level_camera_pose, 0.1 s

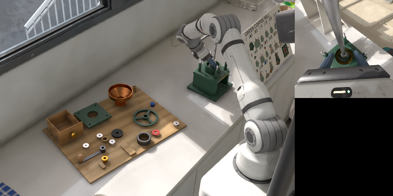R 334 1067 1585, 66 74 14, 21 0 -98, 68. Base. Camera 1233, 1 64 77, 100 -2 0
R584767646566574514521500402068 B500500500

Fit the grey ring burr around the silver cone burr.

R578761645566574514521500402068
